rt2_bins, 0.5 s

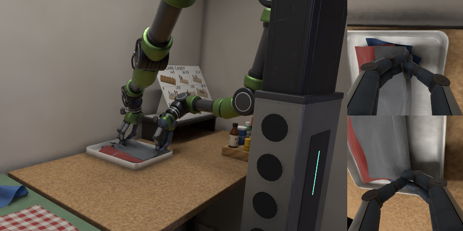R 486 -96 845, 1 36 -93, 11 -93 -36, 0, tips 0 -3 141, 12 3 143, -12 6 145. L 675 -57 840, 19 28 -94, 12 -96 -26, 0, tips 0 7 143, 12 -7 144, -12 -11 145. Base. Camera -419 752 1226, 69 -70 -19, -71 -71 6

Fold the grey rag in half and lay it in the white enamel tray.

0 128 128 128 128 128 128 254 128 128 128 128 128 128 128 128 128 127 129 128 128 128 128 255 128 128 128 128 128 128 128 128 128 128 128 128
